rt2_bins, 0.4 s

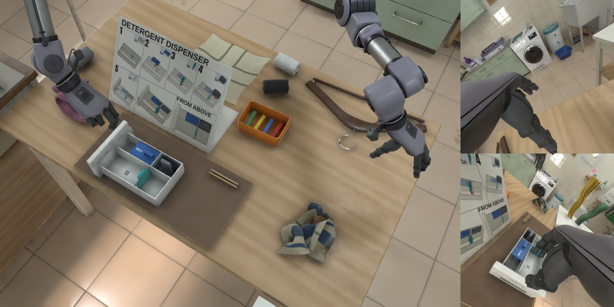R 253 -544 199, -1 0 -100, 71 70 0, 45, tips 15 16 124, 23 77 126, 5 77 125, -11 40 65, -27 38 59. L 590 189 224, 4 -4 -100, -62 -79 1, 96, tips 15 12 123, 26 -105 124, 5 -106 125, -16 -106 122, -40 -102 103. Base. Camera 1004 -354 1179, -49 12 -86, 23 97 0

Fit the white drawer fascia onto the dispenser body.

0 128 128 129 128 128 128 135 128 128 128 128 128 128 128 128 128 128 128 129 128 128 128 128 128 128 128 128 128 0 128 128 128 128 128 128 128 128 128 128 128 128 128 128 128 128 128 128
